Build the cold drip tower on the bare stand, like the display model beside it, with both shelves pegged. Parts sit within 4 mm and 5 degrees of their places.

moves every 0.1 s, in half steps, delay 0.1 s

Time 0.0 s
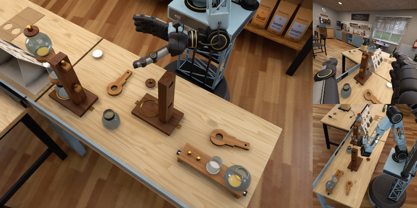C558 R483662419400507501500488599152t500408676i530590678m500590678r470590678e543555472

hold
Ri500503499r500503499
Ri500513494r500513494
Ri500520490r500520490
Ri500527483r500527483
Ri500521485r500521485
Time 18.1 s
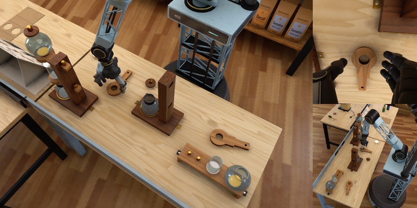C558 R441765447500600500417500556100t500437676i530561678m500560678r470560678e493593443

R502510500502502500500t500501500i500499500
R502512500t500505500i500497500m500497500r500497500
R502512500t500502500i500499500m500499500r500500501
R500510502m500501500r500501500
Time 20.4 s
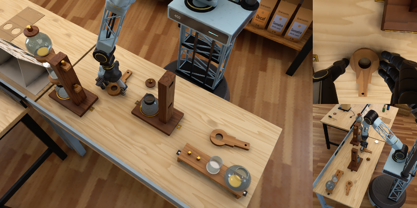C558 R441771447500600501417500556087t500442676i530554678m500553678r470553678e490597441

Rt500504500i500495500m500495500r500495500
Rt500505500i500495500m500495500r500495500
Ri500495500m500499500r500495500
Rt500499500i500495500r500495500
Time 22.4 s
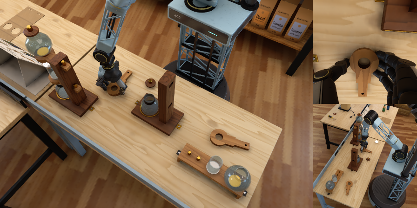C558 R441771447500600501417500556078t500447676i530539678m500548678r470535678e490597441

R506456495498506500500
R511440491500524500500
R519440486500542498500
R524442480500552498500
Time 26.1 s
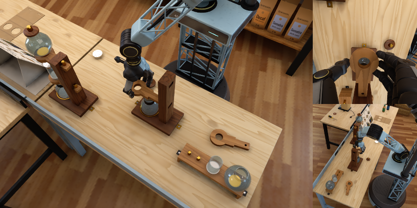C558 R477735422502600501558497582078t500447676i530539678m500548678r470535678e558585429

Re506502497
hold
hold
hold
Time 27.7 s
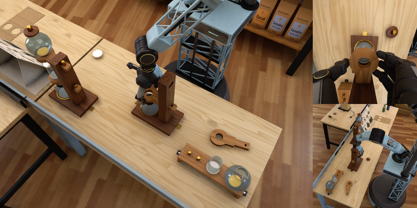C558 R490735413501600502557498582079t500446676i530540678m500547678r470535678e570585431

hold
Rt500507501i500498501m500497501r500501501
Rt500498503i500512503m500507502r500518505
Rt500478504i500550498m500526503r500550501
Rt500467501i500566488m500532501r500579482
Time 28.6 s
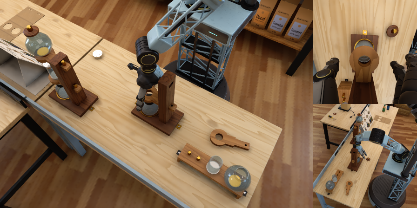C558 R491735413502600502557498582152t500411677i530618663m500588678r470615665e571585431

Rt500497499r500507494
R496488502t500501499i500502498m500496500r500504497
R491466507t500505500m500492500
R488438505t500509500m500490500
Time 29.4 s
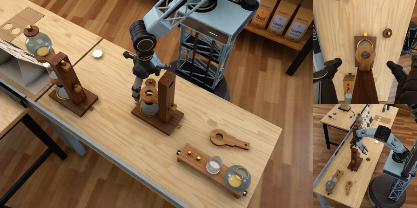C558 R488715413502600501557498582128t500422676i530624657m500574678r470625657e574577440

R504390476502496502500t500507500m500490500
R515398466502486504500t500507500m500489500
R532406453505472508500t500508500m500489500
R546420439507462511500t500508500m500489501
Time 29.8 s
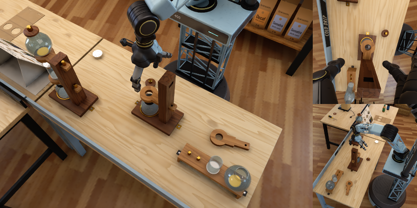C558 R490693407500600502552498586107t500430676i530624657m500561678r470625657e581570450

R561436428508458515500t500508500m500489501
R571450423508454515500t500509500m500489500
R575460420506452518500t500509500m500489500
R579472420504452518500t500509500m500489500
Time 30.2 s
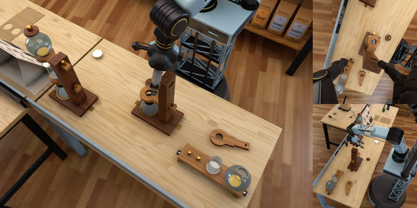C558 R502680392488599505522497597085t500439676i530624657m500547678r470625657e592569458

R581482420502450518500t500509500m500488500
R581496420500448518500t500509500m500488500
R579512422498448518500t500510500m500494500
R573532427496448518500t500511500m500495500
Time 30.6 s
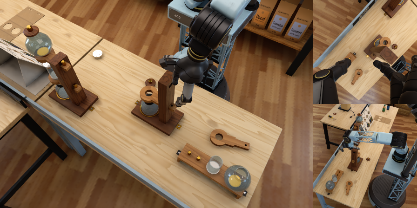C558 R518677375474596499486497599061t500449676i530624657m500533678r470625657e602571462

R566556431494448519500t500511500m500496500
R553576443492448517500t500512500
R540592454490448517500t500512500
R527602467489448515500t500503499i500499501m500495498r500499501
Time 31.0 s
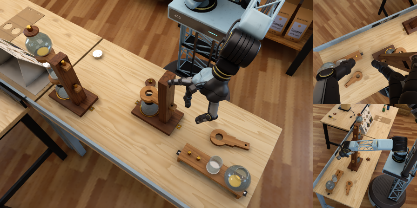C558 R531690361464592484450496587044t500462676i530624657m500529678r470625657e609575462

R516608476487450513500t500501500i500501500m500500499r500500499
R507600485487456511500t500503500m500501500
R501582494489466509500t500504500r500501499
R500570498491472507500
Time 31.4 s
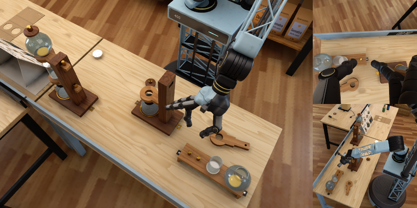C558 R534711356464586465425495566038t500466676i530624657m500528678r470624657e606576457

R498564498490474505500
R494562499492476503500
R494558499492478503500
R496556498492480503500
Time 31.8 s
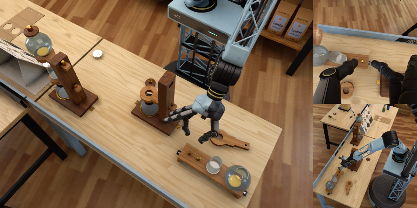C558 R534724355468583454414495551037t500468676i530623658m500529678r470625657e594575450

R496560498492480503500e429514455
R496568498492478501500e435526446
R498576496494480501500e440536439
R498566498496488500500e457538448
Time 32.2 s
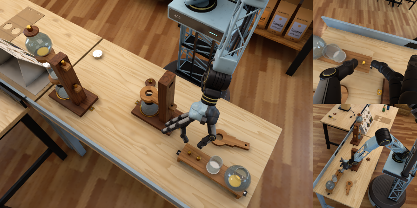C558 R534737354474579445407495537037t500469676i530623658m500529678r470625657e581579440

R496548498e478532464
R498524500e490516481
R498508502500500498500e495504492
R498500502e498500498
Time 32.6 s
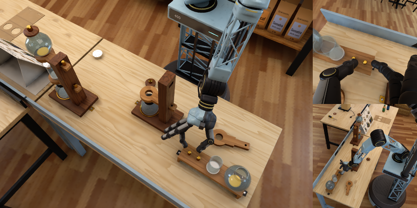C558 R534746353475579443406495534037t500469676i530623658m500529678r470625657e576585432

Re498500500
hold
hold
R496514498t500502500m500498500
R491528495t500505500m500495500
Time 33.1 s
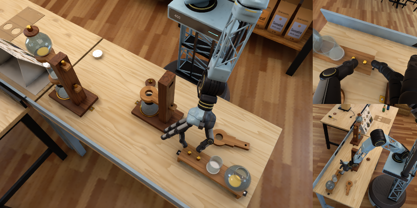C558 R534746353476579443406495534037t500469676i530623658m500529678r470625657e575585431

R491538493t500505500
R494536497t500502500i500501499m500498500
R498530500t500505498i500499500m500494498r500496503
R498524500t500501500i500502498m500499500r500499500
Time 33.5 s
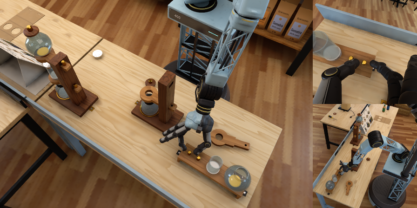C558 R532753352476579444406495534028t500473676i530623659m500524678r470625657e574590426

Rt500503499i500502498m500496499r500499501
R500504500t500505499i500500499m500493498r500496503
Rt500499500i500504496m500501500r500502499
Rt500499501i500505496m500504502
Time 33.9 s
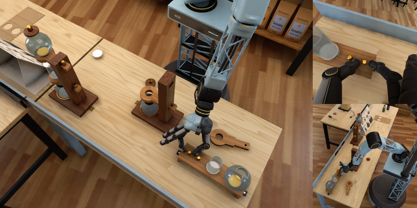C558 R532756352476579443406495534020t500476675i530619662m500519676r470622659e573593424

Rt500499501i500507494m500503502
Rt500503501m500497501
Rt500504500m500495500
Rt500505500m500495500
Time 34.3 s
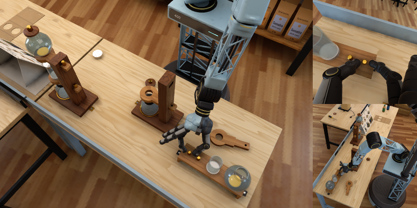C558 R532756352476579443406495534022t500476676i530624658m500521678r470625657e574593424

Rt500505500m500495500
Rt500505500m500495500
Rt500505500m500495500
Rt500502499m500496498
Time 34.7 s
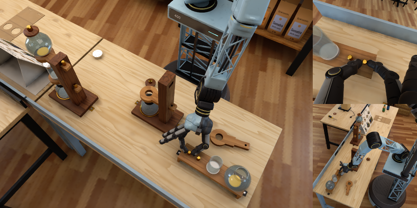C558 R532756352476579443406495534012t500481676i530624657m500516678r470625657e574593424

Rt500504498i500497502m500492496r500497503
Rt500507497i500493506m500488495r500492507
Ri500493506r500491508
Rt500508497i500492506r500491507
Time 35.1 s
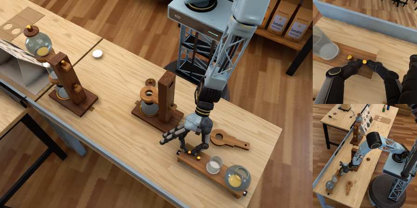C558 R532756352476579443406495534009t500482676i530621660m500514678r470622660e574593424

Ri500492506r500491506
Ri500492506r500493505
Ri500492505r500492505
R500496500i500493505r500492505
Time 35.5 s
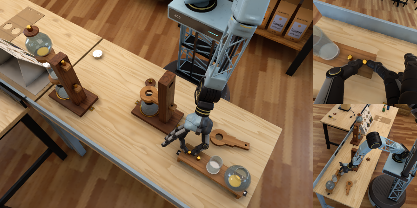C558 R532756352476579443406495534009t500482676i530612667m500514678r470610668e573593424

R500480500
R500460502i500496502r500495503
R500448502i500501499
R500446504500502500500
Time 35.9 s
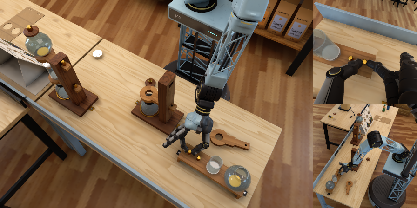C558 R532752352476579443406495534009t500482676i530605672m500514678r470603673e573590427

R503454506500512502500i500498501
R507460507500522502500
R511466509500526500500
R509466509500526500500i500497501
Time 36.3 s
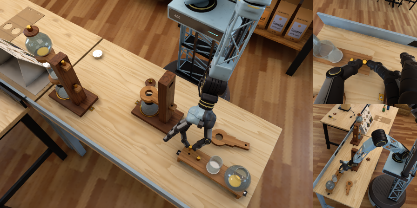C558 R533742353471579445409495541009t500482676i530603673m500514678r470601674e580584434

R507468509500526500500
R509472507500526502500i500497501
R509474507500526502500i500496502
R509474509500526502500i500495502
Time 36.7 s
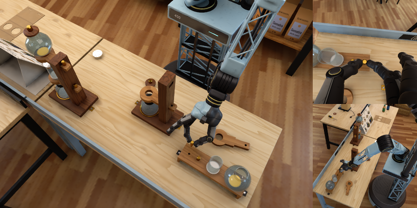C558 R534736355462579452418496557009t500482676i530600674m500514678r470601674e597584441

R509472509500526502500
R509472509500528502500
R509470511500530502500e614568537
R507470513500530502500e600568535
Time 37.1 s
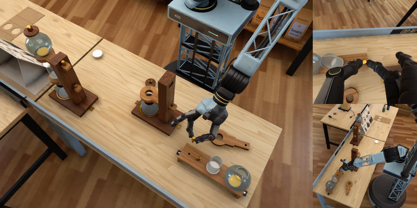C558 R536730358454579460431495572009t500482676i530595676m500514678r470601674e621593448

R504466520500538502500e598578533
R507462527500548500500
R506462538500554502500
R500468542500556502500
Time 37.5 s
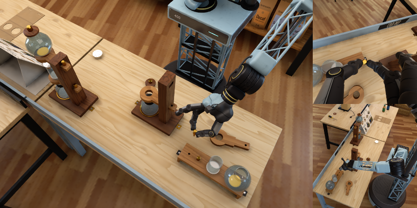C558 R537723362445579474453496588009t500482676i530595676m500514678r470601674e640608455

R494476547500558502500
R487484551500558502500
R479490552502558502500
R469498551502558500500
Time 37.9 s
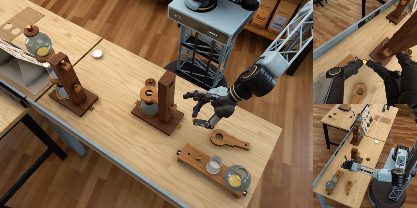C558 R537717372438579498492497600009t500482676i530595676m500514678r470601674e651625457

R461504550502556500500
R455508551502556500500e477548444
R452510547502552500500e478572440
R454514543502544500500e482592443
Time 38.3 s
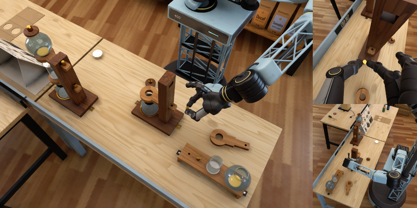C558 R530716383442579523532496595009t500482676i530595676m500514678r470601674e649635448

R459516536500530500500e488588457
R465516530500516500500e491560473
R476510518e492528485
R491506507
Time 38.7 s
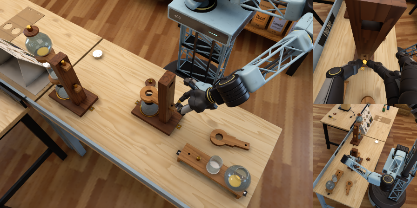C558 R522719391449579535553496585009t500482676i530595676m500514678r470601674e647652440

hold
hold
hold
R498500502
R494502505
